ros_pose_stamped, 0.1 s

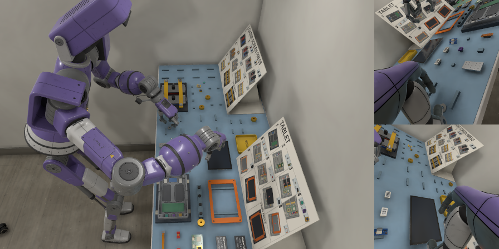R 551 -146 123, 0 0 -100, 51 86 0, 36, tips 15 11 112, 15 82 114, 6 43 74, -10 40 66. L 368 91 27, 5 -3 -100, -82 56 -6, 15, tips 17 -26 106, 17 -68 108, 6 -44 74, -10 -40 66. Base. Camera 429 -907 1112, 2 68 -74, 100 -2 0
right_pose: {position: {x: 0.5507, y: -0.1463, z: 0.1231}, orientation: {x: 0.262, y: 0.965, z: -0.001, w: 0.002}}
right_gripper: {position: 0.0363}
right_thumb: {thumb_x: 0.0148, thumb_y: 0.0115, thumb_z: 0.1122}
right_index: {index_x: 0.0153, index_y: 0.0822, index_z: 0.1136}
right_middle: {middle_x: 0.0060, middle_y: 0.0434, middle_z: 0.0743}
right_ring: {ring_x: -0.0102, ring_y: 0.0400, ring_z: 0.0659}
left_pose: {position: {x: 0.3680, y: 0.0910, z: 0.0270}, orientation: {x: -0.467, y: 0.883, z: -0.028, w: 0.016}}
left_gripper: {position: 0.0148}
left_thumb: {thumb_x: 0.0172, thumb_y: -0.0260, thumb_z: 0.1064}
left_index: {index_x: 0.0171, index_y: -0.0678, index_z: 0.1076}
left_middle: {middle_x: 0.0064, middle_y: -0.0438, middle_z: 0.0743}
left_ring: {ring_x: -0.0097, ring_y: -0.0403, ring_z: 0.0655}
base: {forward: 0.0000, left: 0.0000, turn_left: 0.000}

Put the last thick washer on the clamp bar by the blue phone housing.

right_pose: {position: {x: 0.5505, y: -0.1461, z: 0.1230}, orientation: {x: 0.262, y: 0.965, z: -0.001, w: 0.002}}
right_thumb: {thumb_x: 0.0148, thumb_y: 0.0114, thumb_z: 0.1122}
right_index: {index_x: 0.0146, index_y: 0.0820, index_z: 0.1130}
right_middle: {middle_x: 0.0060, middle_y: 0.0434, middle_z: 0.0744}
right_ring: {ring_x: -0.0102, ring_y: 0.0401, ring_z: 0.0652}
left_pose: {position: {x: 0.3681, y: 0.0939, z: 0.0180}, orientation: {x: -0.468, y: 0.883, z: -0.028, w: 0.015}}
left_thumb: {thumb_x: 0.0169, thumb_y: -0.0263, thumb_z: 0.1069}
left_index: {index_x: 0.0172, index_y: -0.0681, index_z: 0.1080}
left_middle: {middle_x: 0.0064, middle_y: -0.0440, middle_z: 0.0737}
left_ring: {ring_x: -0.0097, ring_y: -0.0406, ring_z: 0.0649}
